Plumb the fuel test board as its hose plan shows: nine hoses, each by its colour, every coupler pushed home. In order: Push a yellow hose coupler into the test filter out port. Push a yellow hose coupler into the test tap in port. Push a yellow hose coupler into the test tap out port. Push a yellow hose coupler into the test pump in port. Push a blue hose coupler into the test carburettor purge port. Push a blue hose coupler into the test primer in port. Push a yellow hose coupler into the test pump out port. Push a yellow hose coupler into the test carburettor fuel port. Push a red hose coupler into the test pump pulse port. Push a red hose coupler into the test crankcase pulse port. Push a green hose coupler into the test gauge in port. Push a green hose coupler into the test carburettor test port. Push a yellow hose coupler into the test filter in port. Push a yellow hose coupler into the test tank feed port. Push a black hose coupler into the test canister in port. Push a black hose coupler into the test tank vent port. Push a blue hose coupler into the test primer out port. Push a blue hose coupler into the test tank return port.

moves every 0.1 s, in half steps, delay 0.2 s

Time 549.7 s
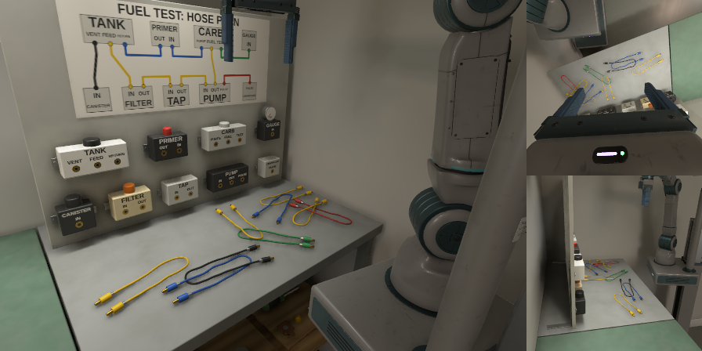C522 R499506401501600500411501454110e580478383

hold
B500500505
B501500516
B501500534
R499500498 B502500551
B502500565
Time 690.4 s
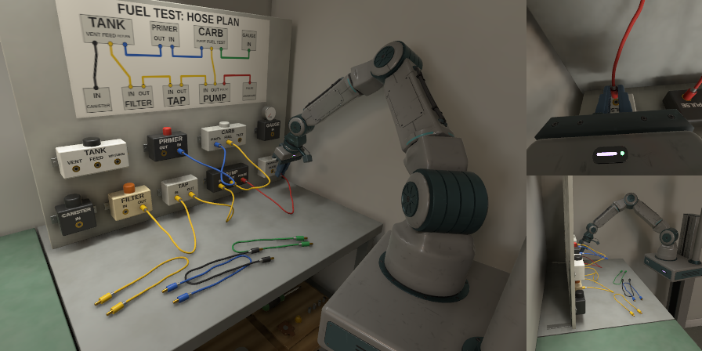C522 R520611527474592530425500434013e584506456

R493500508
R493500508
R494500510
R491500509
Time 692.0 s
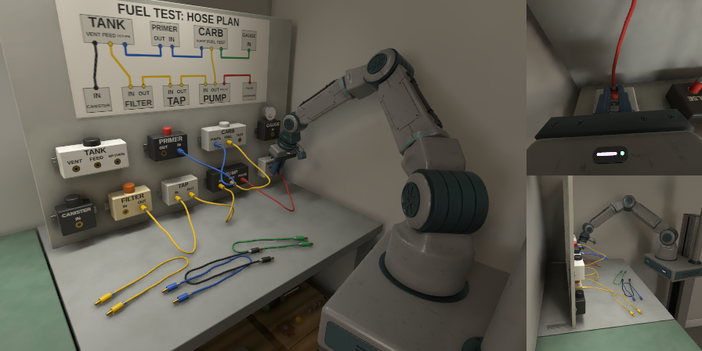C522 R516611531475593529425500434013e582510459

hold
R497502499504500503500
R499502498
R501500497
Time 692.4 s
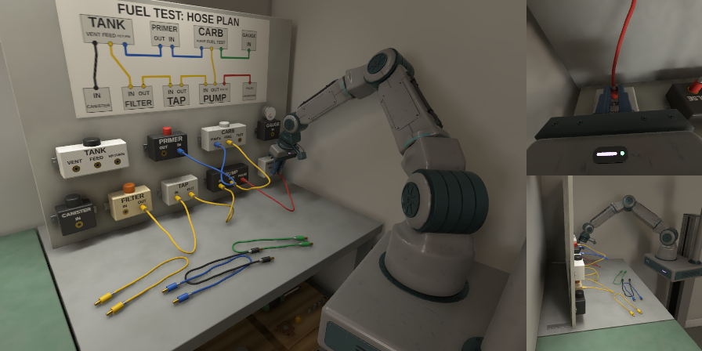C522 R516611531475592529425500434013e582510459

R501500497
hold
hold
R501500497499500498516
hold
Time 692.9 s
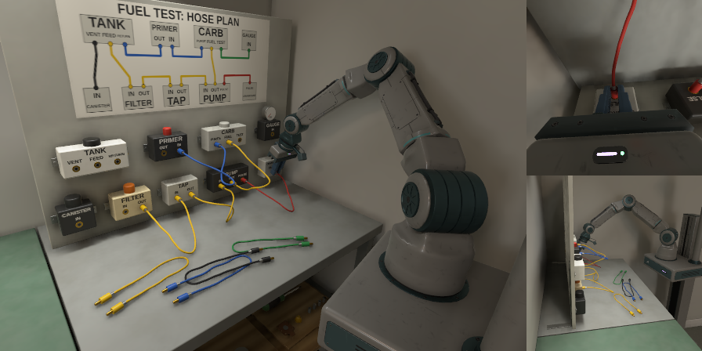C522 R516611531474592531424500434013e582509458

hold
hold
R506490495
R514470484
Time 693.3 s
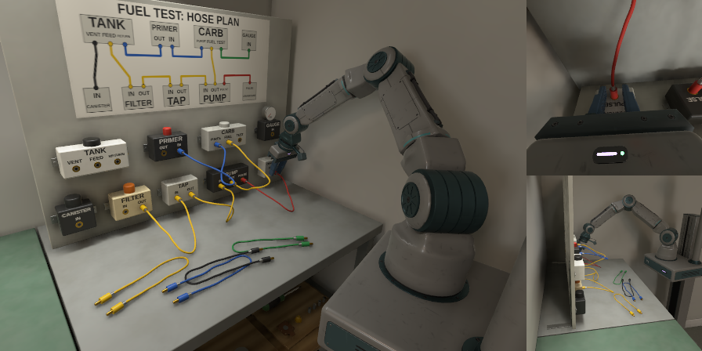C522 R516611531475592530425501434029e581509458

R527450469
R537440457
R545446437498506501500
R550458412498518501500
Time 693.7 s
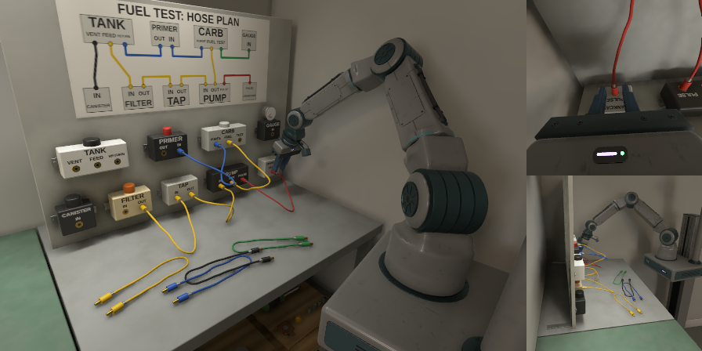C522 R520604527475592530424501435029e584504455

R542478392500534500500
R523498381499552498500
R507512385497564499500
R499514395498568501500e397458411
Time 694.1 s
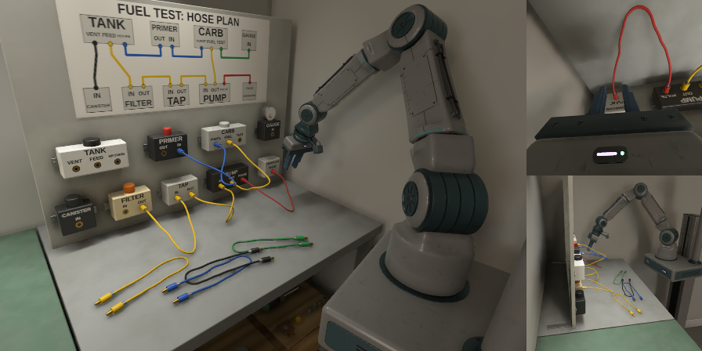C522 R529597509479592534415500447029e586488440

R500512406498568501497
R496510412500570500500
R494510416499570498500
R492510417499570498500
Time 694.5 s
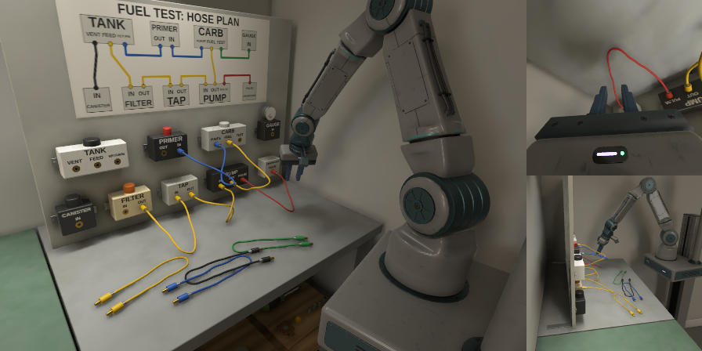C522 R529600488496592538400500491026e566478422

R495512420498570501500
R494512420498570501500
R492512417498570501500
R493512414498570501500
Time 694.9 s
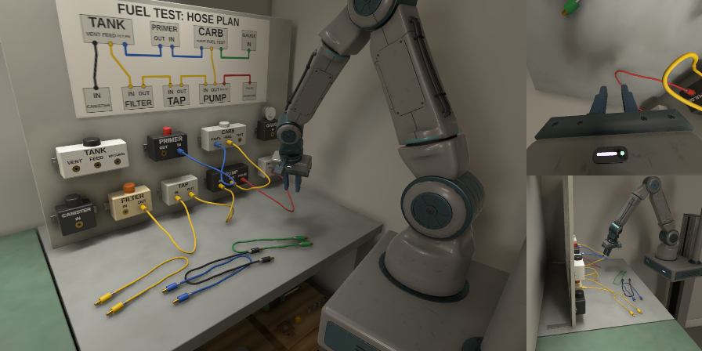C522 R528602472515592535408500539026e554477411

R498512411498570501500e477506485
R499514409498570501500e480504488
R500516406498570501500
R503520404498568501500
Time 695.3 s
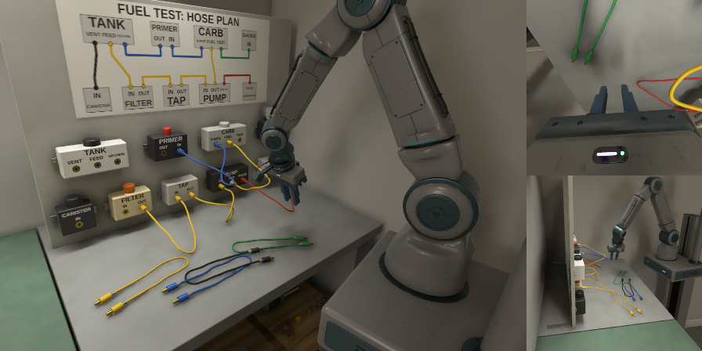C522 R528604455529593524437500577026e548477406

R511532414498560501500
R520550441498544501500
R526562471499526498500
R528562493
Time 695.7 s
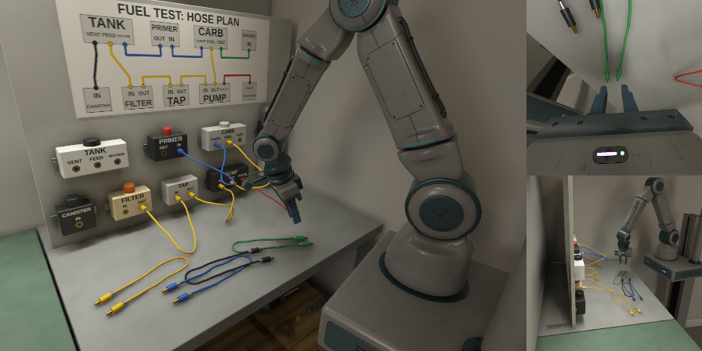C522 R529609437536593509476500597026e544478403

R523548502500502500500
R513524503
hold
R500500500
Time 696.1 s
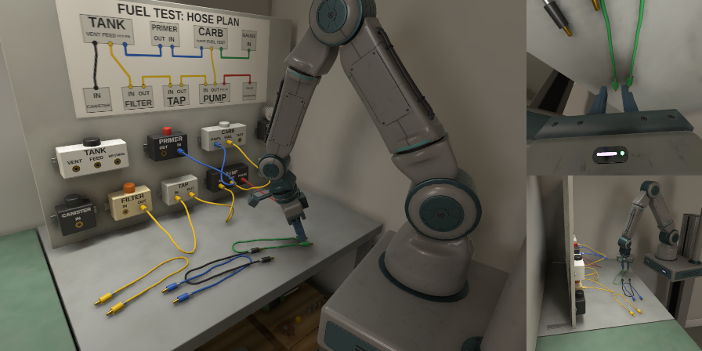C522 R534620435538592506483500599026e537484407

hold
R501502502500500500497
R504508503500502500500
R509518504
R510524506500504500500
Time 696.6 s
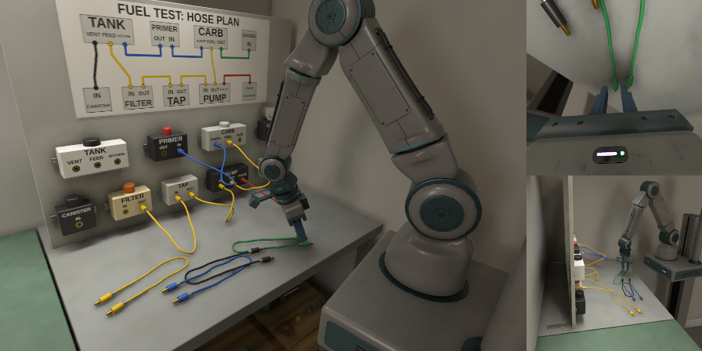C522 R534620435537593506483500599023e536484407

R510524506
R506520504
R503518501
R500512500
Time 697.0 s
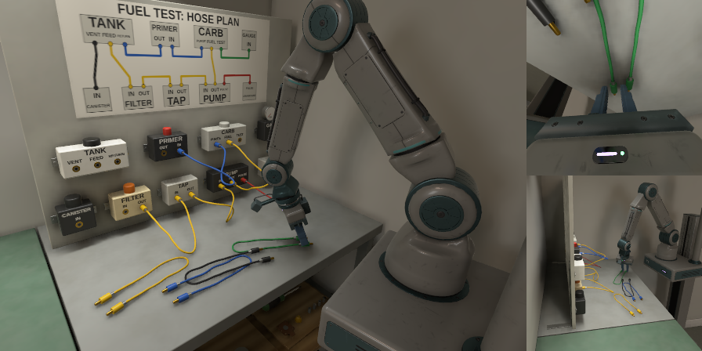C522 R536624436538593505485500599023e534487410

R500508500
R500504500
hold
R500502500501500502478
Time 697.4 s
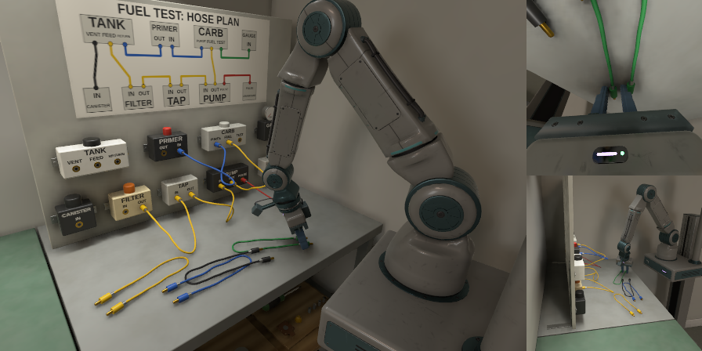C522 R536627436538593505485500599023e532489411

hold
hold
hold
hold
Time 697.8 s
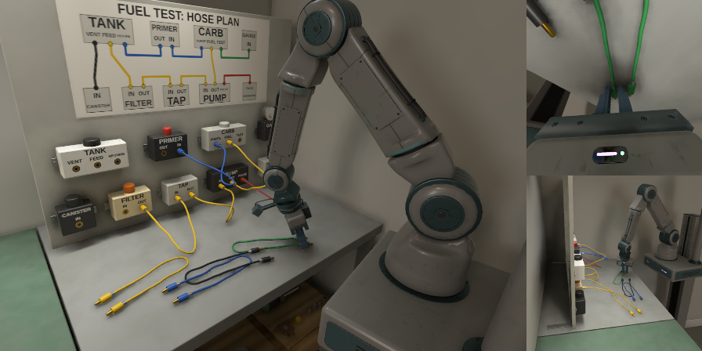C522 R536627436537593506485500599012e531489410

hold
R501474502e526480498
R500444504
R505422522500490500500
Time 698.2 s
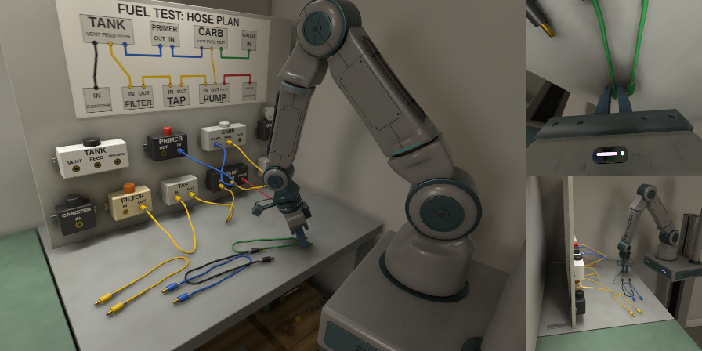C522 R536627436537593506485500599012e532489410

R510422546499478498500
R514428580499464498500
R517434601499452498500
R524436605502440499500
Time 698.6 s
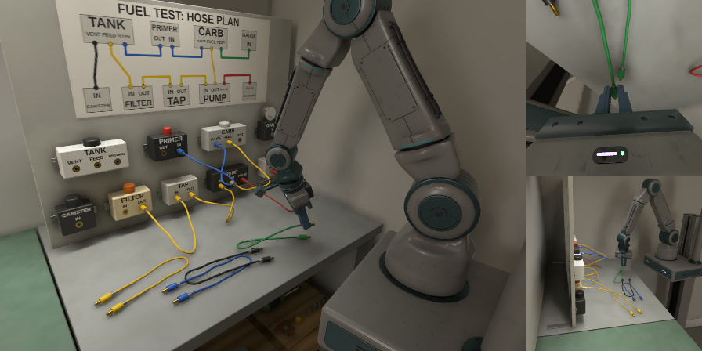C522 R537612442536593509476500597012e543480408

R525438595502434499500
R528442578502432499500
R528446564502430499500
R529450553502430499500
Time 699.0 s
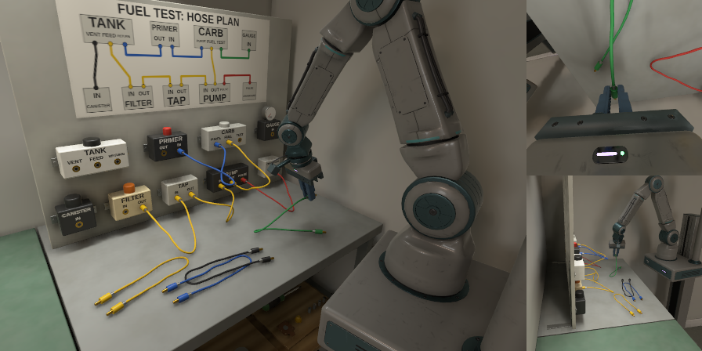C522 R541600462530593523439500579012e554475407

R530452546502430499500
R531454543500430500500
R526454543500430500500
R520454548502432499500
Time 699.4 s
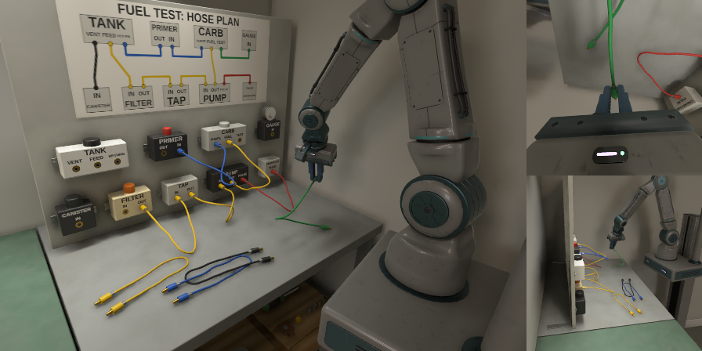C522 R547590473516593534409500541012e567470403

R510456555502434499500
R497458569500434500500
R484456584500434500500
R466460598502438499500
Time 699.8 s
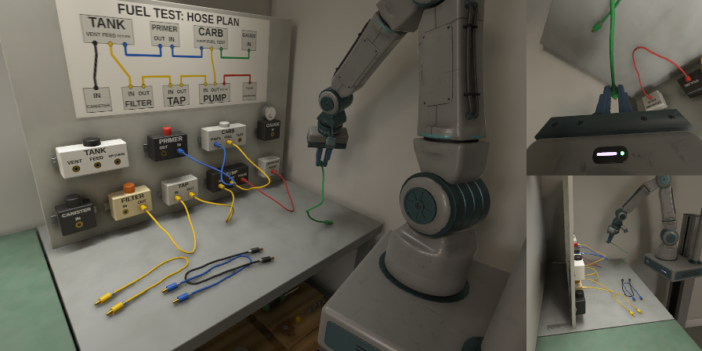C522 R550581483498593538400500496012e576468400

R451464607502442499500e517528583
R439470611502448499500e515538596
R437472610500454500500
R435480593500464500500
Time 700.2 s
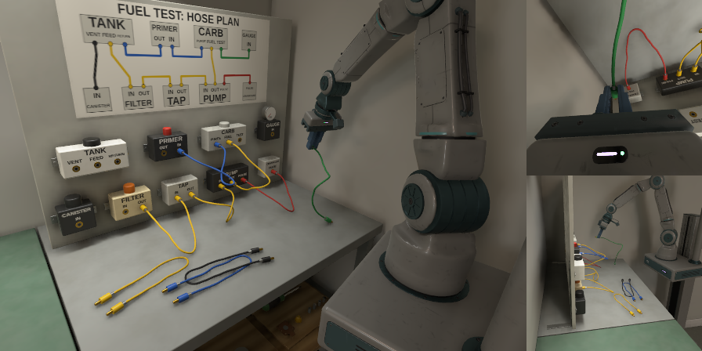C522 R542573502483593534410500456012e580471411

R435490575501472502500
R439502553503482501500
R444510535
R446516522502498499500
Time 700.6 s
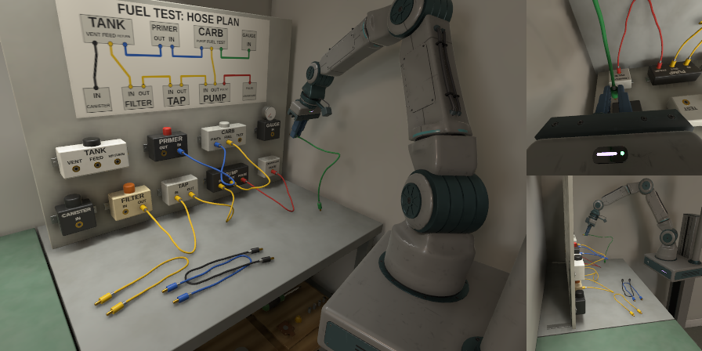C522 R530570520475593529423499436012e580480429

R451518518
R466512513
R485504505
hold
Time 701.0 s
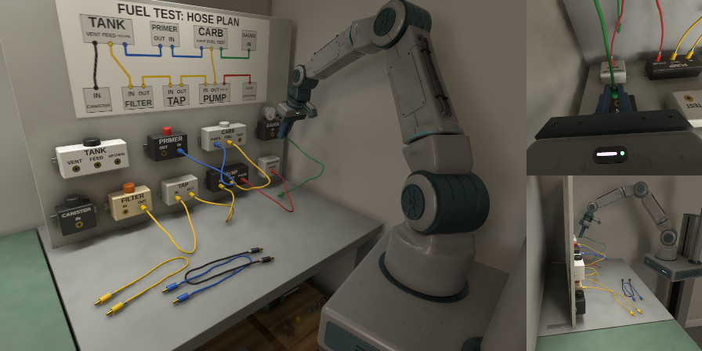C522 R519573525475592529424500434012e575485436

hold
hold
hold
R500500500
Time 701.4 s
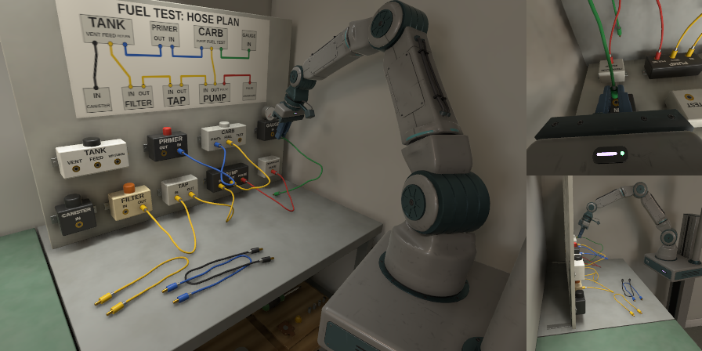C522 R518574525475592529424500435012e574486437

hold
R503500501
hold
hold
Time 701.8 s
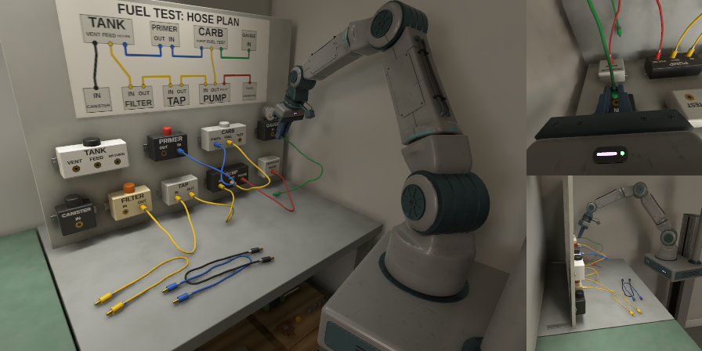C522 R518574525475592529424500435012e574486437

hold
hold
hold
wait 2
R518498478498498501500
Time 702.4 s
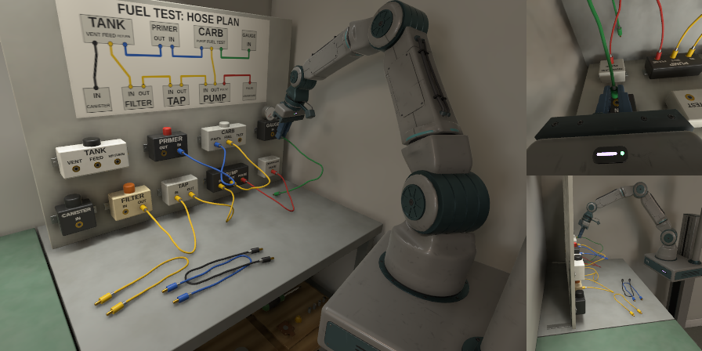C522 R519574525475592529424500435012e574486437

R537494454
R559488430
R566482418499500498500
R566468413
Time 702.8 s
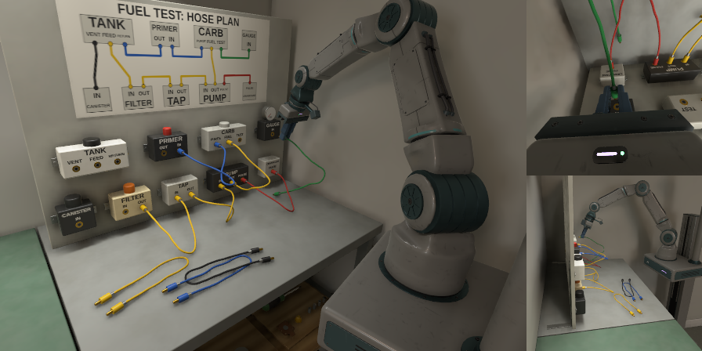C522 R524573520474592529425499434012e576483434

R562448418
R549426424
R540414433
R532404439
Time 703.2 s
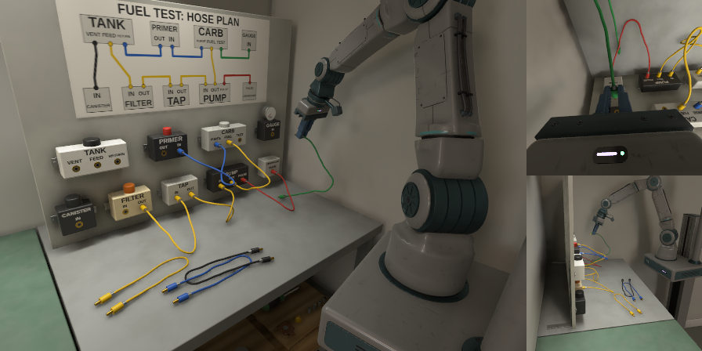C522 R536565503475592529425500434012e583473417

R529400443
R524398445
R521402449
R518420460
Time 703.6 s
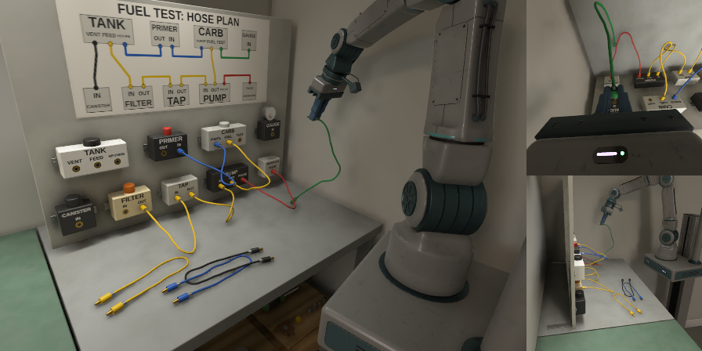C522 R543546491475593529425500434012e584467396

R514442470
R508468485
hold
R500498500
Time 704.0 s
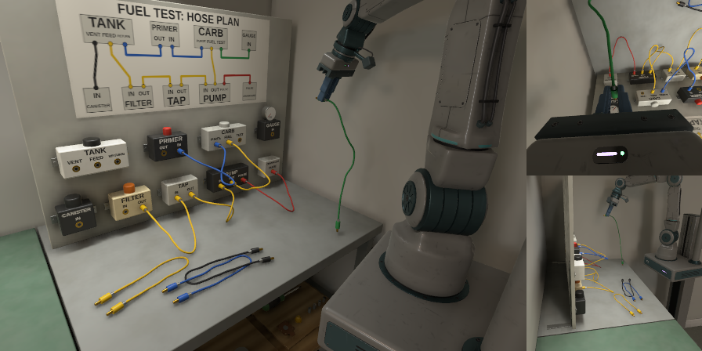C522 R546532484475593528425500434012e583465383

hold
hold
hold
hold
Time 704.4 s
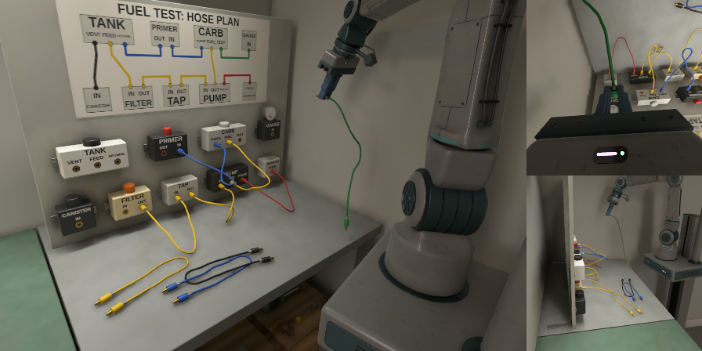C522 R547531484475593528425500434012e583465382

hold
hold
hold
hold
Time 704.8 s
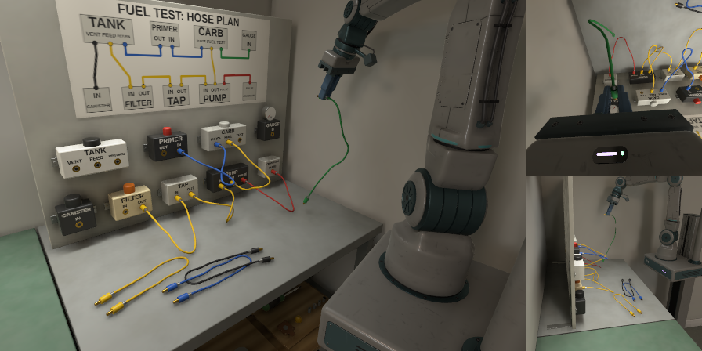C522 R546531484475593528425500434012e583465382

hold
hold
hold
hold
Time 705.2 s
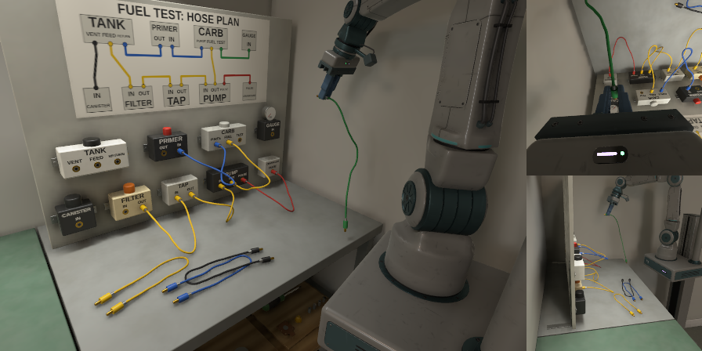C522 R546531484475593528425500434012e583465382

hold
hold
hold
hold
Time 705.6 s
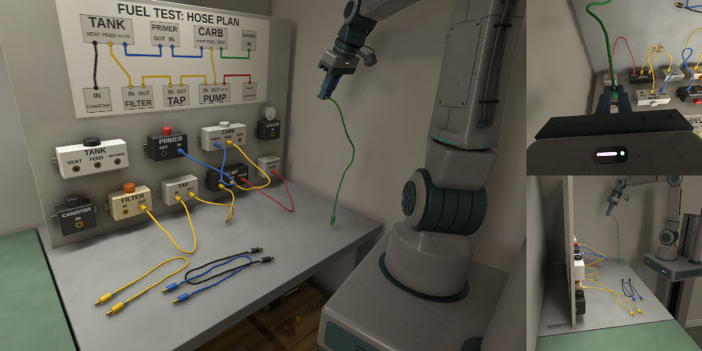C522 R546531484475593528425500434012e583465382

hold
hold
hold
hold
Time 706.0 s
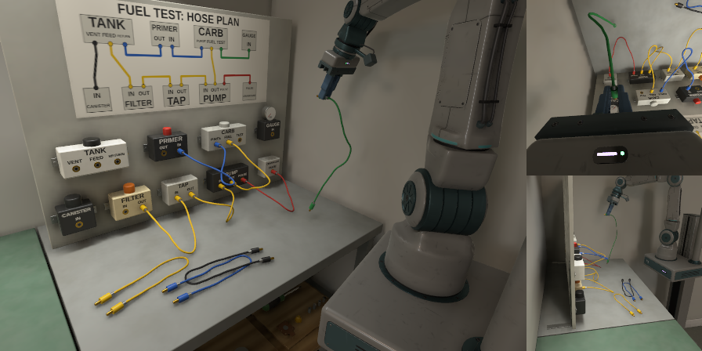C522 R546531484475593528425500434012e583465382

hold
hold
hold
hold
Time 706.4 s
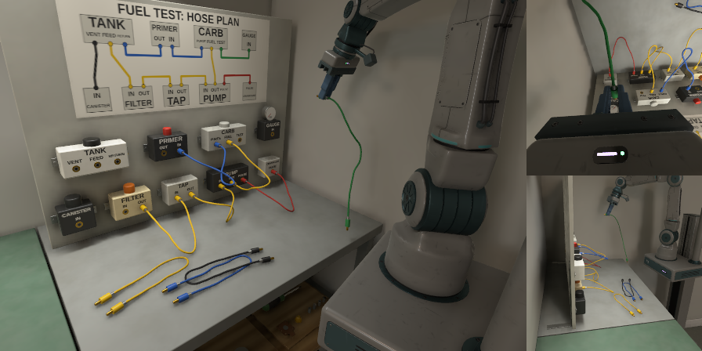C522 R546531484475593528425500434012e583465382

hold
hold
hold
hold
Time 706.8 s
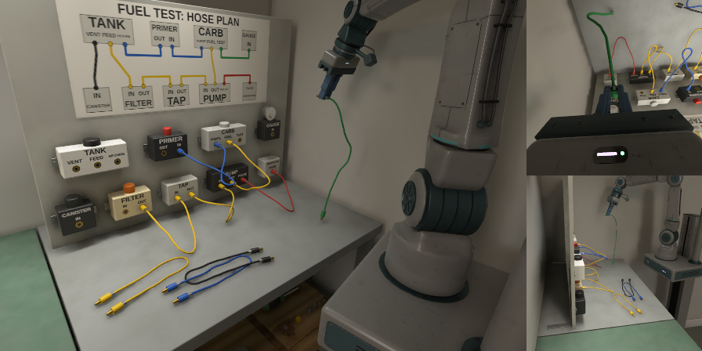C522 R546531484475593528425500434012e583465382

hold
hold
hold
hold
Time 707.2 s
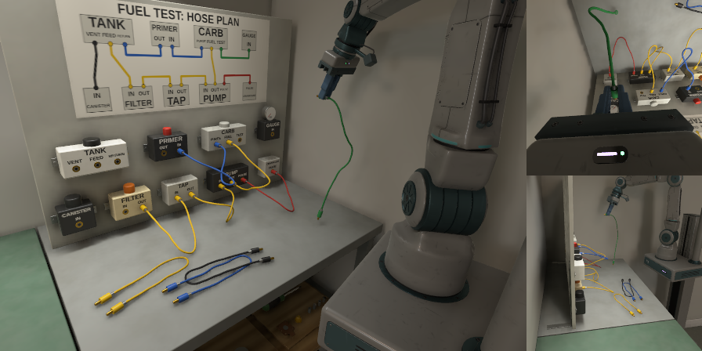C522 R546531484475593528425500434012e583465382

hold
hold
hold
hold
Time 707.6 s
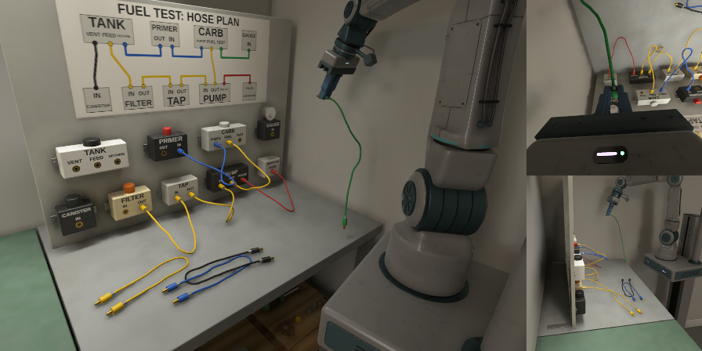C522 R546531484475593528425500434012e583465382

hold
hold
hold
hold
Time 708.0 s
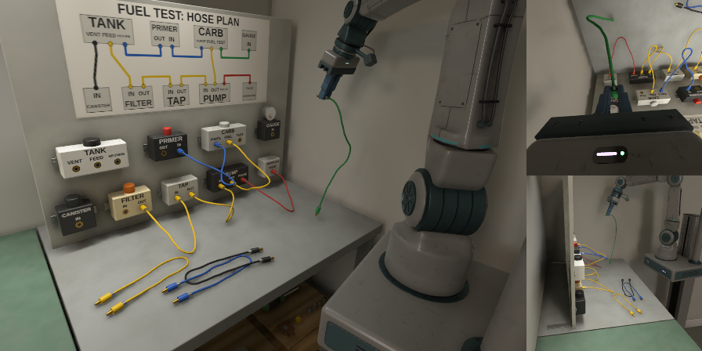C522 R546531484475593528425500434012e583465382

hold
hold
hold
hold
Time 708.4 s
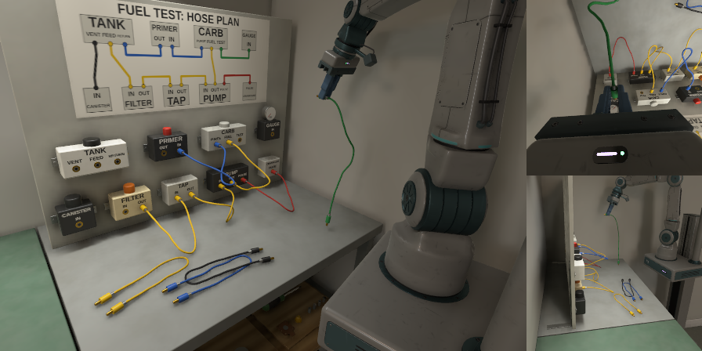C522 R546531484475593528425500434012e583465382

hold
hold
hold
hold
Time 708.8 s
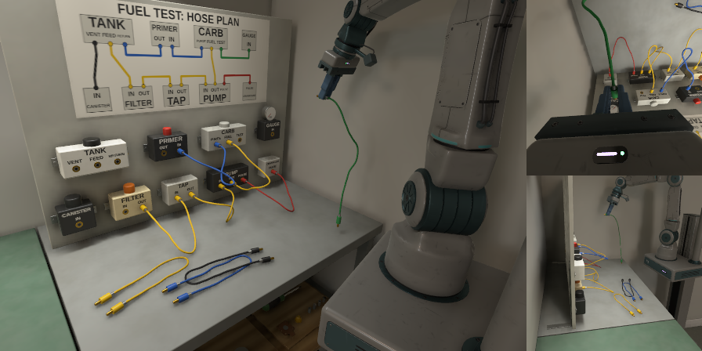C522 R546531484475593528425500434012e583465382

hold
hold
hold
hold
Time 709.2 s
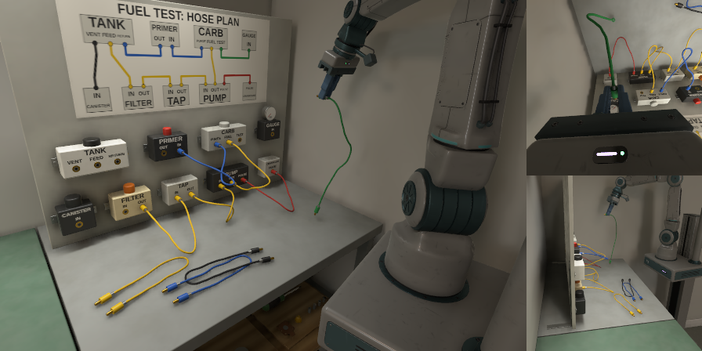C522 R546531484475593528425500434012e583465382

hold
hold
hold
hold
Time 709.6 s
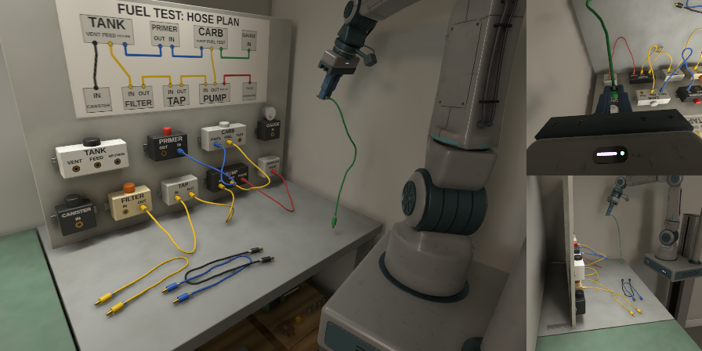C522 R546531484475593528425500434012e583465382

hold
hold
hold
hold
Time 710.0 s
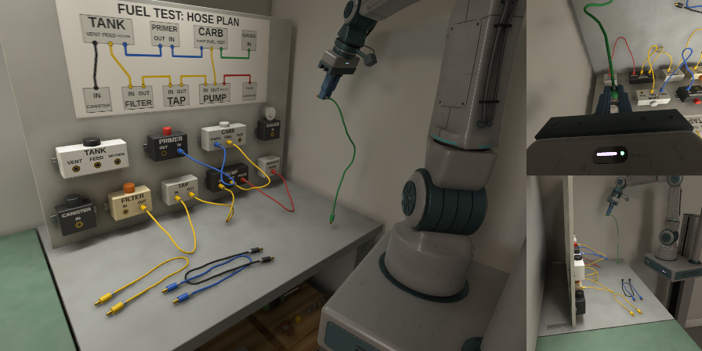C522 R546531484475593528425500434012e583465382

hold
hold
hold
hold
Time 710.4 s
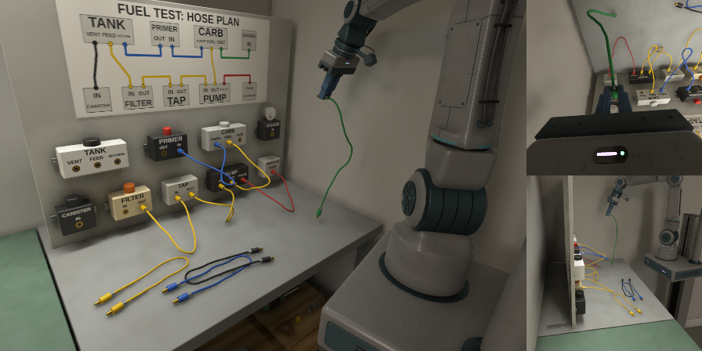C522 R546531484475593528425500434012e583465382

hold
hold
hold
hold
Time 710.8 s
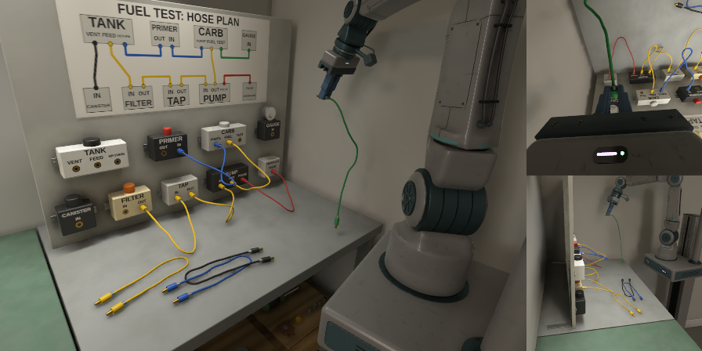C522 R546531484475593528425500434012e583465382

hold
hold
hold
hold
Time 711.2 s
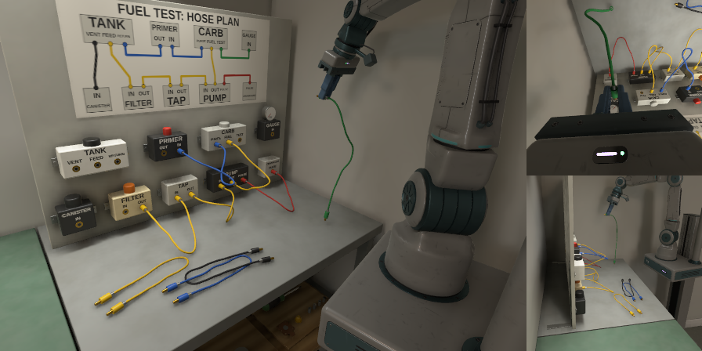C522 R546531484475593528425500434012e583465382

hold
hold
R521514510503490496500
R541532520508480494500
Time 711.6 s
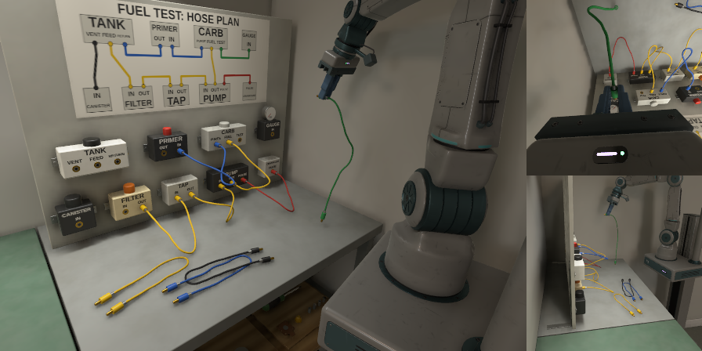C522 R546531484475593528425500434012e583465382

R547558537510470493500
R531572545510464493500
R488580548506466495500
R450578548503474496500
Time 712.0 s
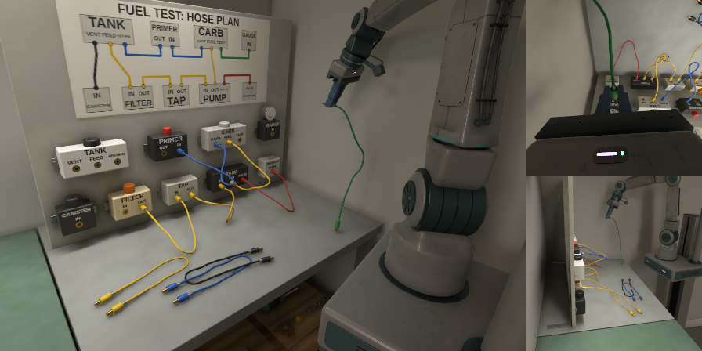C522 R553539488474592529436506423012e584465385

R426572548500486500500
R423570552498496501500e501526596
R429568558497506504500
R431566564496514506500
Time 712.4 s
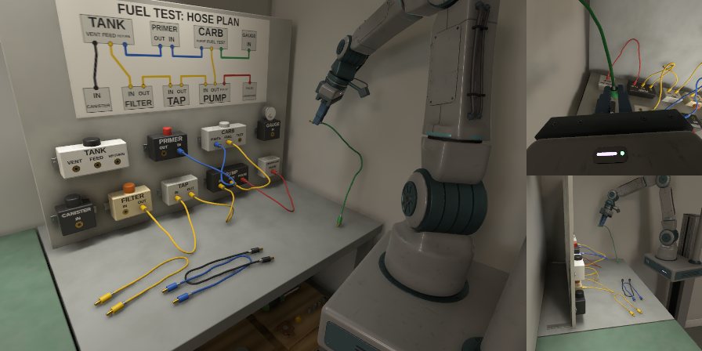C522 R544554498471592525449508414012e585468402

R430558571495526507500
R431550577495534507500
R438534576496538504500
R447520569497534504500
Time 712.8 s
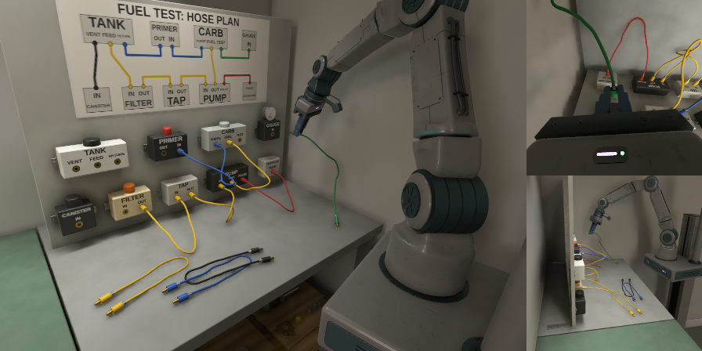C522 R530567511471592525439503421012e582475421

R457510553499522503500
R469508540
R482506522500502500500
R493502508
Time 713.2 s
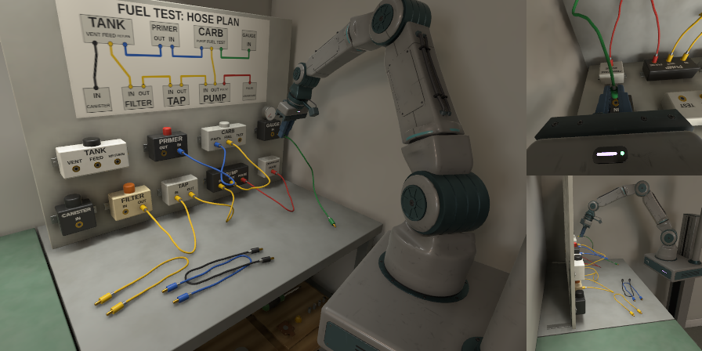C522 R520572524475592528425500434012e573484433

hold
hold
hold
hold
